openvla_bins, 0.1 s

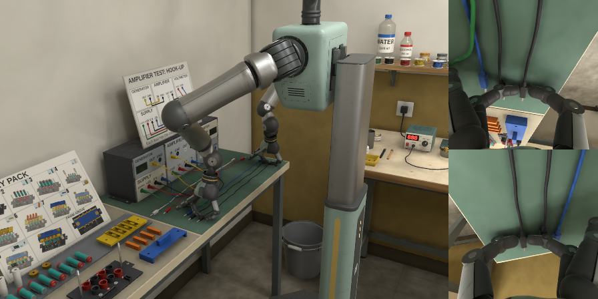R 224 72 2063, 4 79 61, -85 -29 44, 12, tips 0 -16 128, 23 102 129, 0 13 129, -23 103 129. L -84 261 1592, -18 96 20, 85 26 -46, 13, tips 0 17 129, 23 -102 129, 0 -14 129, -23 -103 129. Base. Camera 815, -3 -93 -36

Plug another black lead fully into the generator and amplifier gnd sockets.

128 128 128 128 128 128 13 128 128 128 128 128 128 128 128 128 128 128 128 128 128 128 128 128 128 10 128 128 128 128 128 128 128 128 128 128 128 128 128 128 128
